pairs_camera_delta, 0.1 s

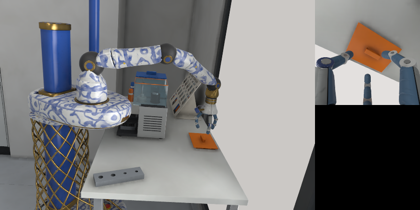R 270 128 1363, -9 95 31, -3 -32 95, 77, tips 0 -46 147, 40 23 147, -40 23 146. Base. Camera 1349, 9 -94 -32

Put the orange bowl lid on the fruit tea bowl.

position x=-4 y=+17 z=+6 grip=-22 thumb thumb_x=+0 thumb_y=+12 thumb_z=+0 index index_x=-10 index_y=-6 index_z=+0 middle middle_x=+10 middle_y=-6 middle_z=+0 | base forward=+0 left=+0 turn_left=+0.0
